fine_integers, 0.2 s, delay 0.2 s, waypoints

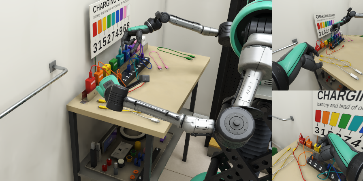R 586 -59 174, 5 61 -79, 95 21 22, 14, tips 15 26 125, 15 67 125, 7 44 74, -9 40 66, -22 39 59. L 457 300 162, 7 -62 -78, -78 45 -43, 14, tips 15 -27 125, 15 -68 126, 7 -43 74, -10 -41 66, -21 -39 60. Base. Camera 17 1188 744, 33 -80 -50, -91 -40 4
58639,-5881,17407,-16095,-21515,-7715,1419,1500,2623,12477,1487,6689,12509,660,4394,7394,-949,3990,6602,-2157,3877,5910,45656,29971,16214,12356,-24748,9132,1388,1511,-2662,12469,1535,-6767,12604,668,-4332,7412,-986,-4062,6556,-2098,-3865,5972,0,0,0

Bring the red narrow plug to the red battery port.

63629,3353,17814,-17451,-20039,-7392,1434,1536,2680,12499,1436,6775,12597,651,4352,7310,-951,3992,6615,-2133,3919,5837,45649,29956,16205,12360,-24746,9116,1370,1522,-2658,12466,1531,-6745,12603,663,-4339,7429,-988,-4058,6557,-2068,-3871,5985,3,-65,-2
